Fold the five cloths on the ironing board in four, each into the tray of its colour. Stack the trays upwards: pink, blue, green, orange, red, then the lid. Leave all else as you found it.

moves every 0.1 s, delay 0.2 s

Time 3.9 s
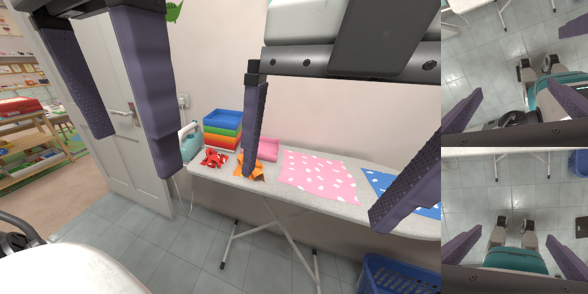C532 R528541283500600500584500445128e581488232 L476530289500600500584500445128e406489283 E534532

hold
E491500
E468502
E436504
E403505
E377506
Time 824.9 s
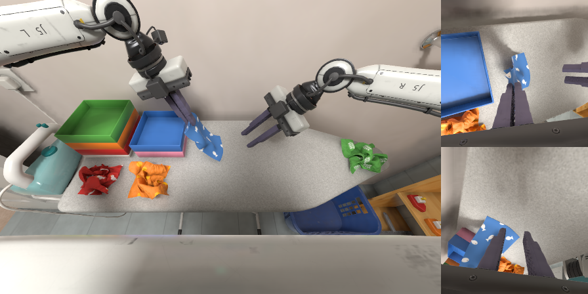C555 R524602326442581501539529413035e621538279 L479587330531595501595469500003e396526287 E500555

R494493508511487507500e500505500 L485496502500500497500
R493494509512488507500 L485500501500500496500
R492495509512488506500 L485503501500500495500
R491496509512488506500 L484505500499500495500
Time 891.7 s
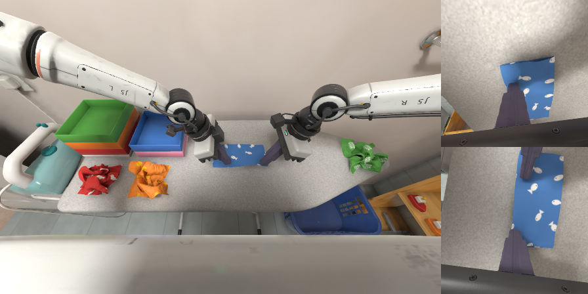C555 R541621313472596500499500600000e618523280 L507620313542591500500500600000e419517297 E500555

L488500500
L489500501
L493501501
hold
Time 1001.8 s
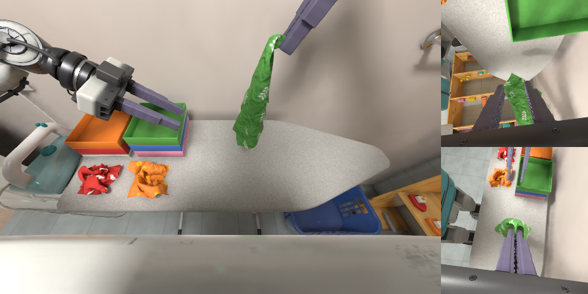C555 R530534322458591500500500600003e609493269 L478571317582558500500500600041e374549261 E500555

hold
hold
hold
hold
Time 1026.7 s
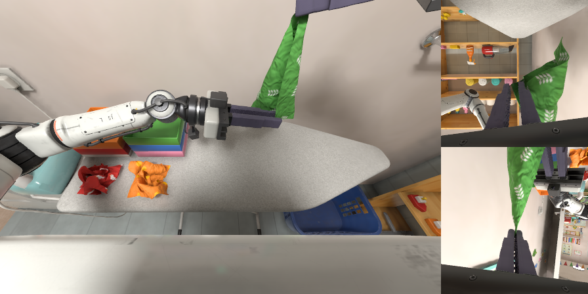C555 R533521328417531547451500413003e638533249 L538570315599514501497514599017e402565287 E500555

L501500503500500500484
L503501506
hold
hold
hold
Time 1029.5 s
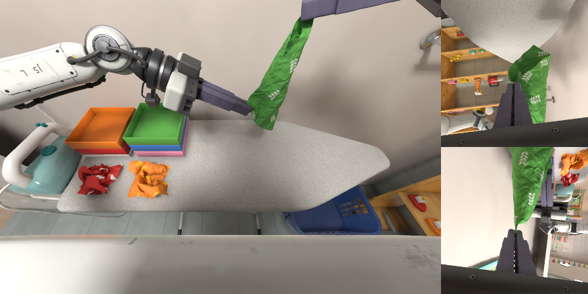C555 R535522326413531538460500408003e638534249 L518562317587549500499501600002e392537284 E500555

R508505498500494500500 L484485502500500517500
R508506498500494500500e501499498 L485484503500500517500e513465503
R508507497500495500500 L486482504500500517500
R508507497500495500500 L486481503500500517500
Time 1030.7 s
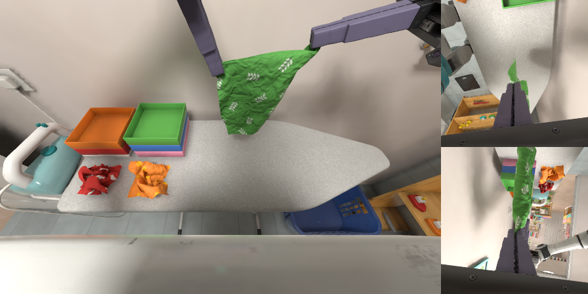C555 R541533323406531513486500401003e637537251 L501541321527596499500501600002e419500289 E500555

R497514498500494500500 L494489502501500515500
R497514498500495500500 L495490501500500514500
R497513498500495500500 L495490501500500514500e530483492
R497512499500495499500 L495491501501500513500e528482489
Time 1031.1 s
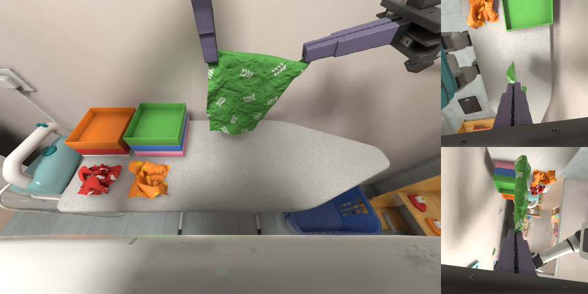C555 R540538322405530505495500400003e636539255 L498537321507600500500500600002e432493288 E500555

R499508499 Le516489492
L498499500500500502500
hold
hold
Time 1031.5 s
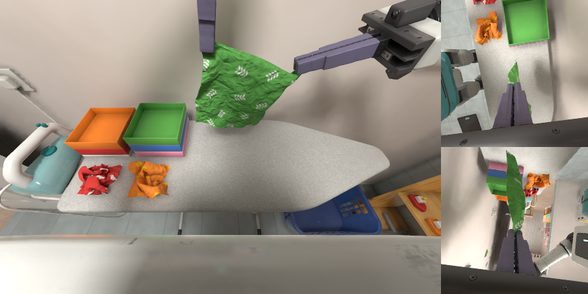C555 R539542322405531500500500400003e635540257 L497534321493600500500500600002e440489285 E500555

hold
hold
hold
hold
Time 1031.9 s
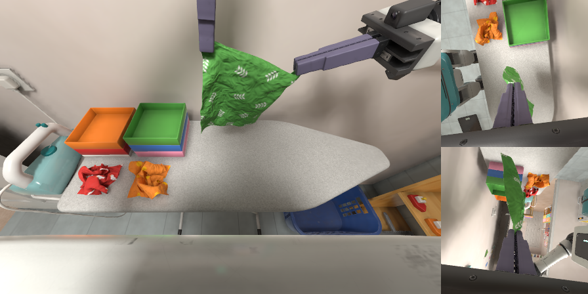C555 R539542322405531500500500400003e635540257 L497534321493600500500500600002e440489285 E500555

hold
hold
hold
hold
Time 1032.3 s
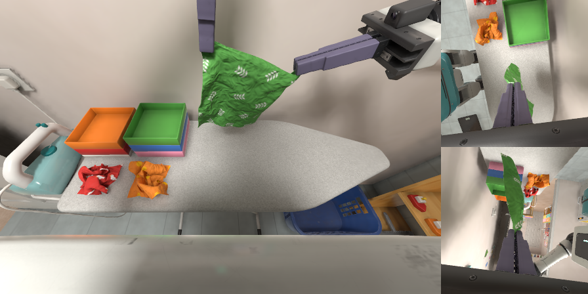C555 R539542322405531500500500400003e635540257 L497534321493600500500500600002e440489285 E500555

hold
hold
hold
R499503500 L499499501500500502500
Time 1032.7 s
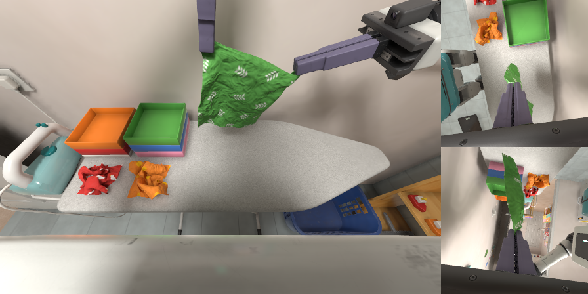C555 R539542322405531500500500400003e635540257 L497534321493600500500500600002e440489285 E500555

R496507501 L499498501501500503500e509494495
R494510501 L500498501501500504500e511492493
R493511500 L500497500500500504500e511494494
R492511500 L499498500500500505500e512495495
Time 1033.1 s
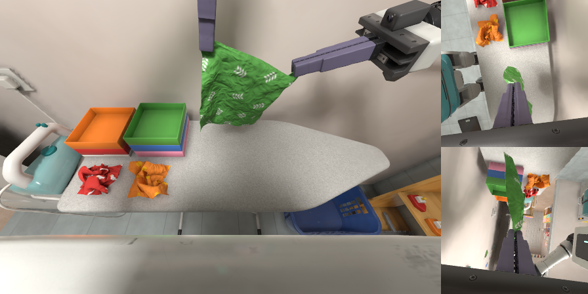C555 R537544322405531500500500400003e635540257 L497533322489599500500500600002e443487283 E500555

R492512500499500500500 L499498501500499505500e512496495
R491512500 L499498500500500505500
R490512500 L499498500501500505500e512496495
R490512500 L499499500501500505500
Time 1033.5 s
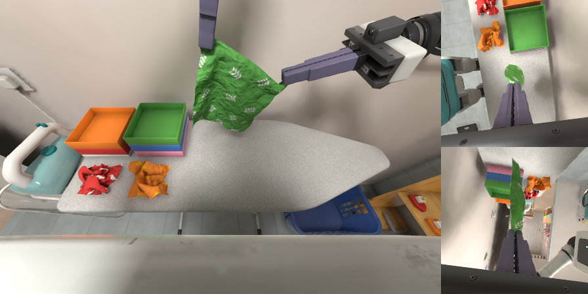C555 R534549322405531500500500400003e634541258 L497532322482598500499500600002e448485281 E500555

R490512499 L499498500500500505500e514496494
R490511500 L499499500500500505500e514496494
R491509500 L500499500500500505500e512498495
R491509500 L499499500500500504500e510500497
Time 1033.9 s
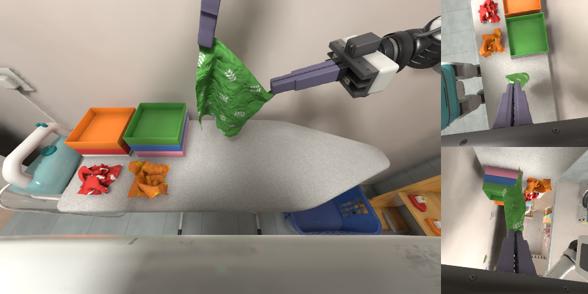C555 R529554322405531500500500400003e634543260 L496532321474597500499500600002e454484279 E500555

R492508500 L499499500500500504500
R495505500 L499499500
hold
hold
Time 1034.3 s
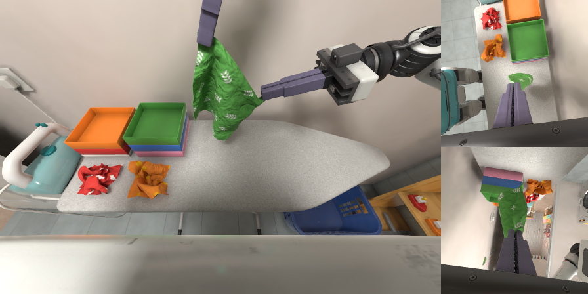C555 R525557322405531500500500400003e633544261 L496531321469595500499500600002e458484278 E500555

hold
R501500500500500500527
hold
hold
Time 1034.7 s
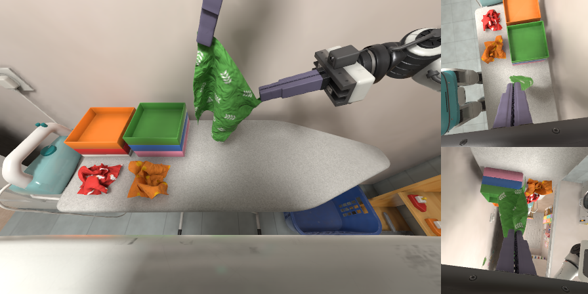C555 R525557322405531500500499400003e633544261 L496531321469595500499500600002e458484278 E500555

hold
hold
hold
hold
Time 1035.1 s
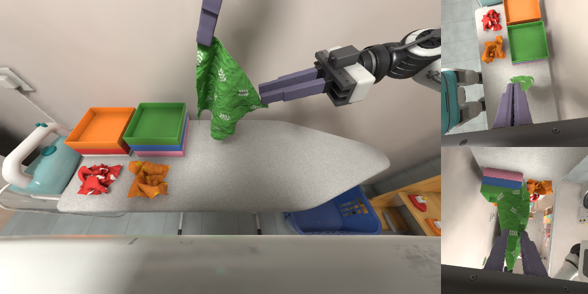C555 R525557322405531500500499400030e633544261 L496531321469595500499500600002e458484278 E500555

hold
hold
hold
hold
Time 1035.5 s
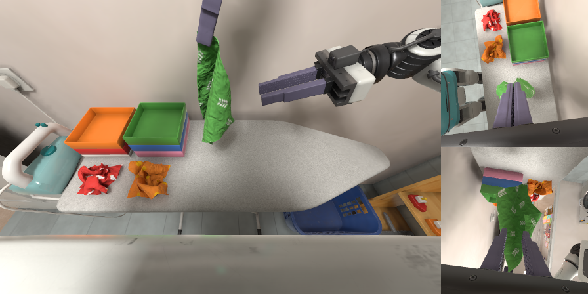C555 R526557322405531500500499400030e633544261 L496531321469595500499500600002e458484278 E500555

R507498500498501499500
R514496500495501498500
R517495500494502498500
R515496500494502498500
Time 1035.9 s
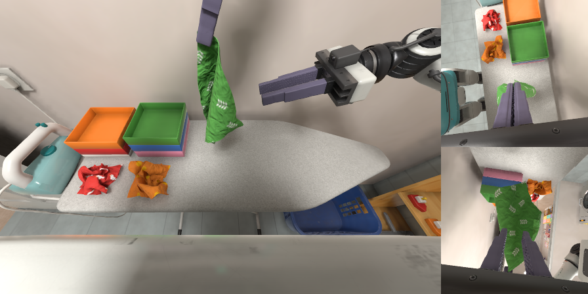C555 R528557322405532500499497400030e634543260 L496531321469595500499500600002e458484278 E500555

R513497500493503498500
R511499500491503499500
R509500500489504499500
R507500500487505499500
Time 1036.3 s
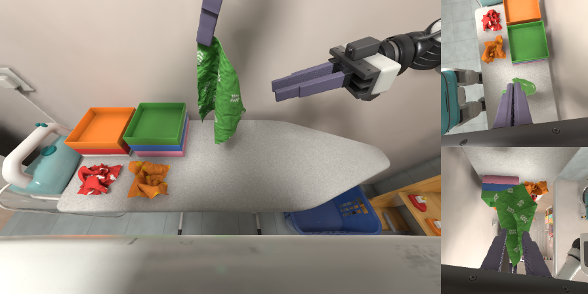C555 R534555322406534500495487401030e635542258 L496531321469595500499500600002e458484278 E500555

R507500500486506499500
R507500500485506499500
R507501501485506500500e502494498
R507501501485506500500
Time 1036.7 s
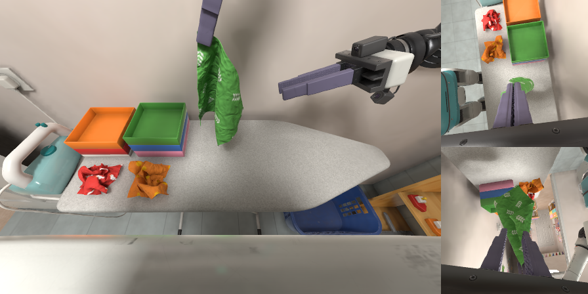C555 R537555322407536500487468406030e635541256 L496531321469595500499500600002e458484278 E500555

R506500500485506499500
R506501499485506499500
R506501500484507499500
R506500500484507499500
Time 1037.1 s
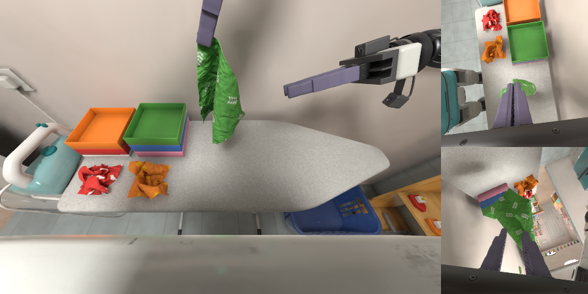C555 R540556322407537501478445420030e636539255 L496532321469595500499500600002e458484278 E500555

R505500500484506499500
R505501500484506499500
R504501500483507499500
R504501500483507500500
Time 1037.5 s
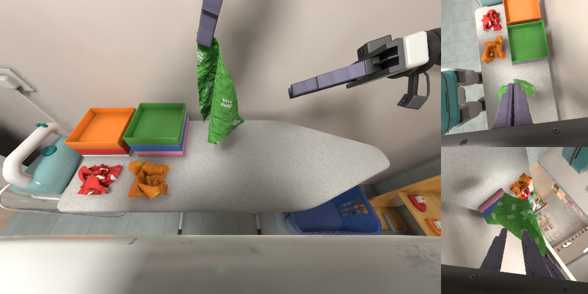C555 R543556322408538501469427438030e636539254 L496532321469595500499500600002e458484278 E500555

R504500500483507500500
R504500500483507499500
R503501500483507499500
R502501500483507499500
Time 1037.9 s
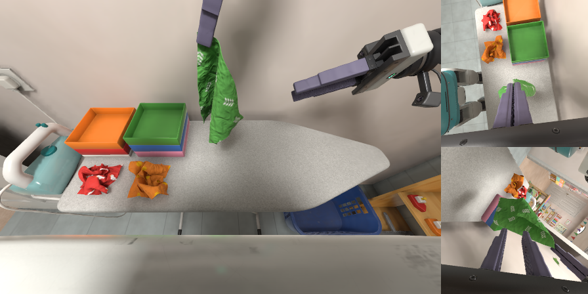C555 R545556322408539501463415463030e636538253 L496532321469595500499500600002e458484278 E500555

R501501500483507499500
R501501500484506499500
R501500500490504500500
hold
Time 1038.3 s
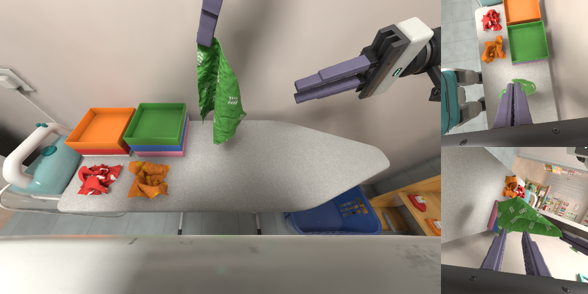C555 R545557322409540500460409487030e636538254 L496532321469595500499500600002e458484278 E500555

hold
hold
R500501500493503499500
R500501500485507499500
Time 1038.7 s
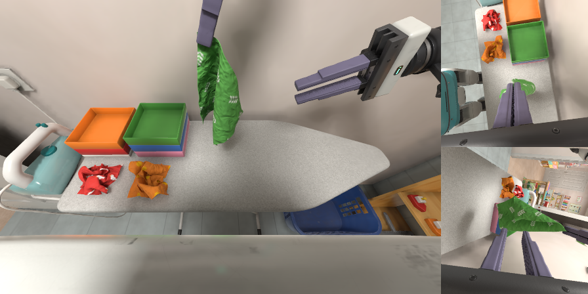C555 R545556322408540500460409493030e636538254 L496532321469595500499500600002e458484278 E500555

R500501500483508499500
R500501500483508499500
R500501500483508499500
R500501500483508500500
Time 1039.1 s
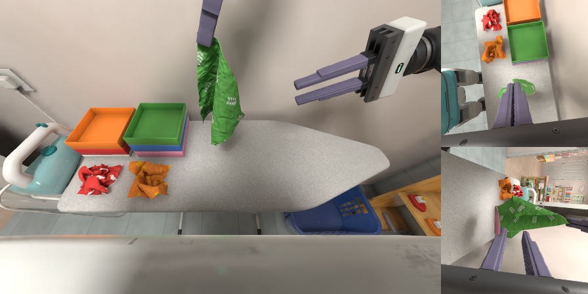C555 R546557322409542500459410516030e636537254 L496532321469595500499500600002e458484278 E500555

R500501500484508500500e500495498
R500501500484508499500
R500501500484508499500
R500502500484508499500
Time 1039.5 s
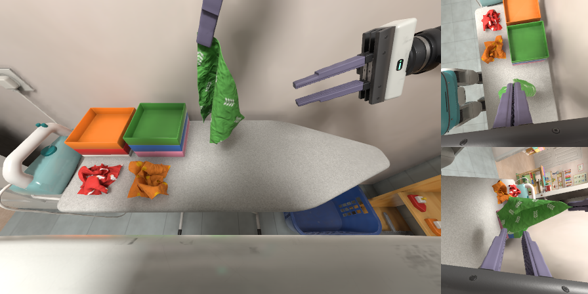C555 R546557322409542501462418543030e636536253 L496532321469595500499500600002e458484278 E500555

R500501500484508499500
R500501500484508499500
R500502500485508500500
R500502500485507500500
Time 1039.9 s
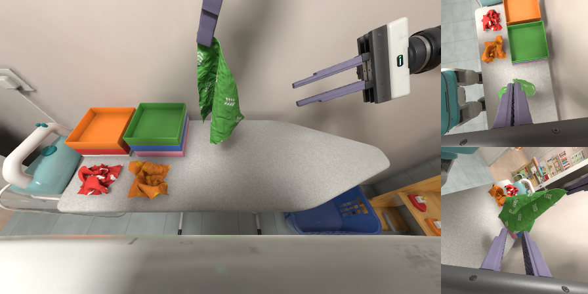C555 R546558322410544501469434569030e636535253 L496532321469595500499500600002e458484278 E500555

R500501500485507499500
R500501500485507499500
R500502500486507499500
R500502500486507500500
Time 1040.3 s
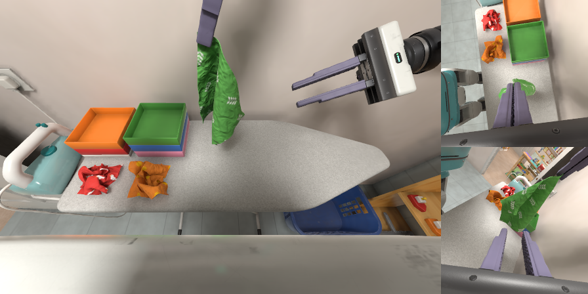C555 R546558322411545501477452585030e636535253 L496532321469595500499500600002e458484278 E500555

R500502500486507500500
R500501500487507499500
R500501500488506499500
R499502500488506499500
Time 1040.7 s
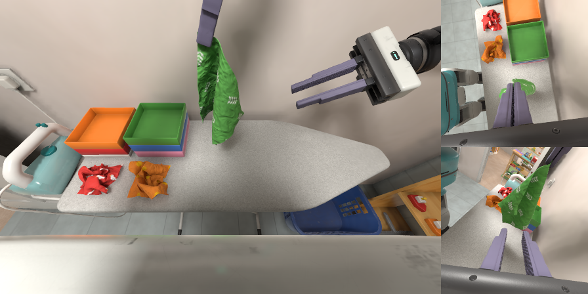C555 R546559322411546501486472595030e636534253 L496532321469595500499500600002e458484278 E500555

R500502500487506500500
R500501500488506500500
R500501500489505500500
R500501500490505499500
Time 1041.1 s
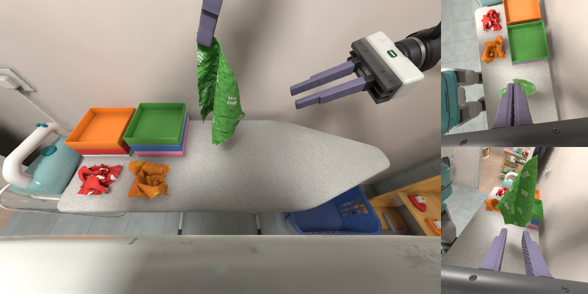C555 R545560322411547500494488599030e636534254 L496532321469595500499500600002e458484278 E500555

R500501500494503499500
R500500500498501500500
R500500500
hold
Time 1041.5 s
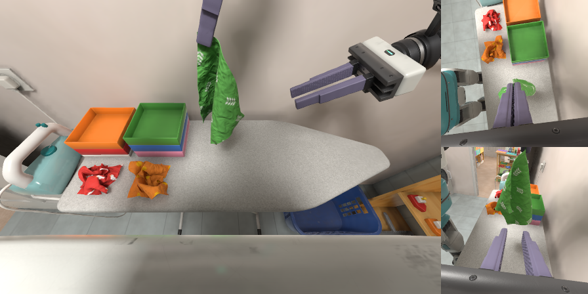C555 R545560322412547500499500600030e636534254 L496532321469595500499500600002e458484278 E500555

hold
R497500499 L500500502500504500500
R495500499 L501500504500507500500
R494500499500500501500 L501500505500508500500
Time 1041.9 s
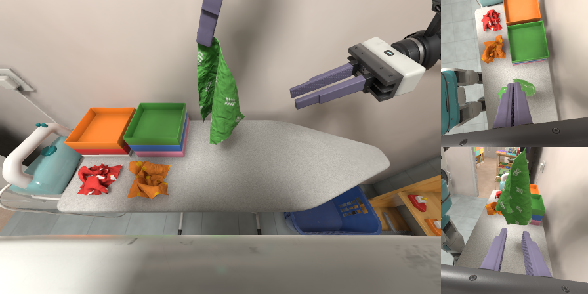C555 R545560322412547500500500600030e636534254 L496532322469595500502500600002e458484278 E500555

R494500499 L501500506501509500500
R493500499 L501500506501510500500
R492500499500500501500e499495501 L501500505500510500500
R492501499e499497502 L501500505500511500500
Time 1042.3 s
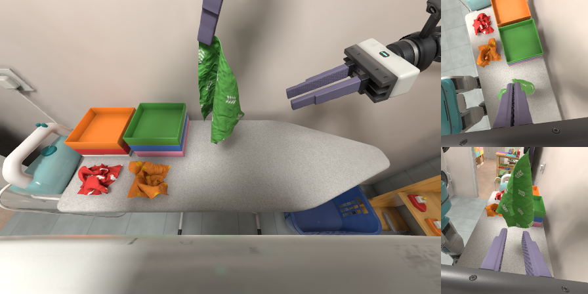C555 R542560322411546500500500600030e636534255 L496531324469595506517500599002e457484279 E500555

R492500499500500501500e499499502 L501500506500511500500
R492501499500500501500 L502499506500511500500
R492500499 L502500506500512500500
R492500499500500501500 L502500507500512500500
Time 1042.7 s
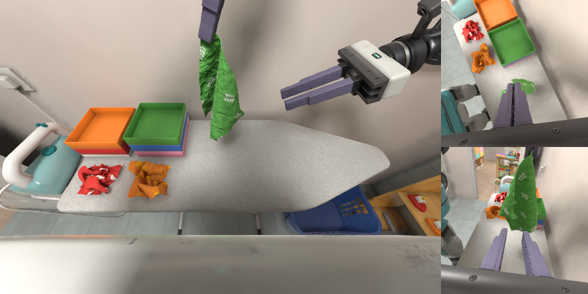C555 R539560321411545500500500600030e635532256 L497531327470595510531500595002e456484279 E500555

R491500499500500501503 L501500507500512499500
R491500499500500501500 L501500507500512499500
R491500499500500501500 L502500506500512500500
R491500498500500501500 L503500506500512500500
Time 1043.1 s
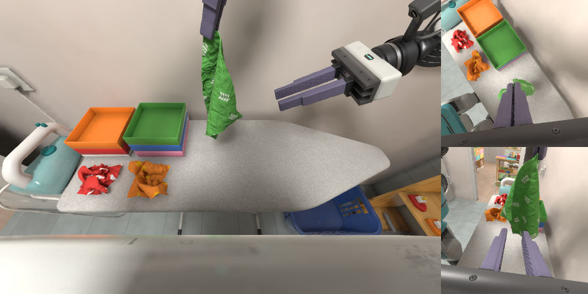C555 R535560321410544500500500600030e635532257 L497531330473595515548500588002e454484279 E500555

R492500498500500501500 L502500507500512500500
R491500499500500501500 L501500507500512500500
R491501499500500501500 L502500506500512500500
R492501499500500501500 L502500506500512500500
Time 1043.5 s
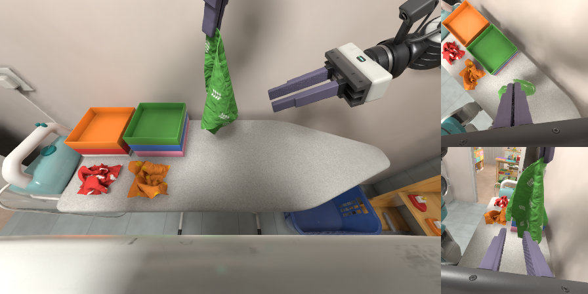C555 R531560320410543500499500600033e634532258 L498531333476595520563500578002e452484280 E500555

R492500499500500501500 L502500506500512500500
R492500499500500501500 L502500506500512500500
R492500499500500501500 L502500506500511500500e495498499
R492500499500500501500 L502500505500511500500
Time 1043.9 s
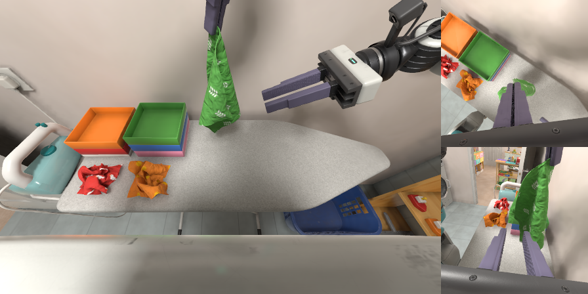C555 R527561320409541500499500600033e634532260 L499531335481595524578500563002e450485281 E500555

R493500499500500501500 L502500505500510500500
R493500499500500501500 L502500505500510500500
R493500499500500501500 L502500505500510500500
R494501499 L501500504500509500500
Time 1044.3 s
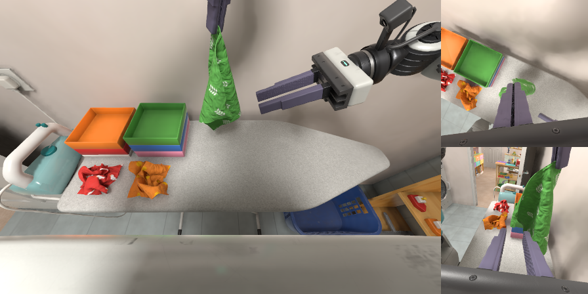C555 R524561319408540499499500600033e633533261 L500531338484595527586500550002e449485281 E500555

R495501499 L501500504500507500500
R497500499 L501500502500504500500
R499500500
hold
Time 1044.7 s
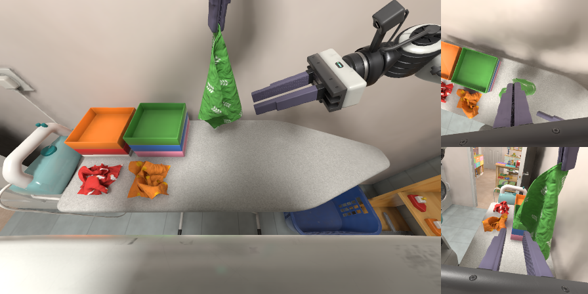C555 R522561319408539499499500600033e632533262 L500532339487595528590500543002e447486282 E500555

R500500500500500501500
hold
hold
hold
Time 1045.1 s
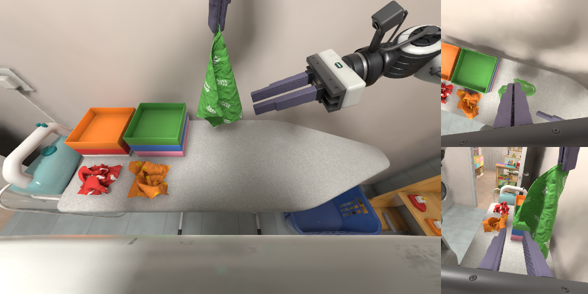C555 R522561319408539499499500600033e632533262 L500532339487595528590500543002e447486282 E500555

hold
hold
hold
hold
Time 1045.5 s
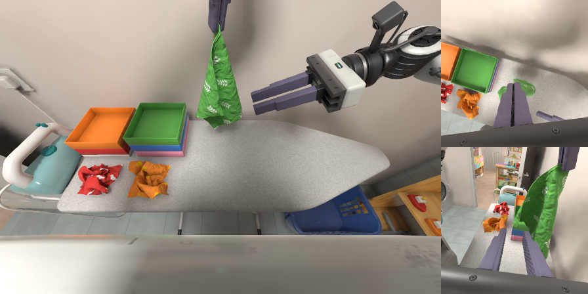C555 R522561319408539499499500600033e632533262 L500532339487595528590500543002e447486282 E500555

hold
hold
hold
hold
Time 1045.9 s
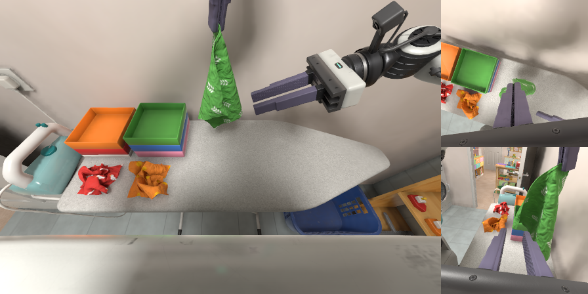C555 R522561319408539499499500600033e632533262 L500532339487595528590500543002e447486282 E500555

hold
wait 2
R499500501
R497501505498496500500
R494503509496491500500
